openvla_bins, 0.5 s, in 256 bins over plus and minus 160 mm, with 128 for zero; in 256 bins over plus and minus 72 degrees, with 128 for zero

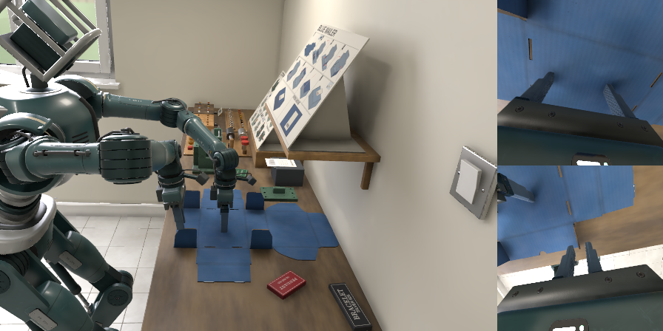R -187 155 1104, 10 90 42, 7 41 -91, 21. L -79 172 1279, -6 92 40, 8 40 -91, 94. Base. Camera 1487, 7 -91 -40

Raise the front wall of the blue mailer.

141 139 138 127 126 133 0 128 130 129 128 128 128 220 128 128 128
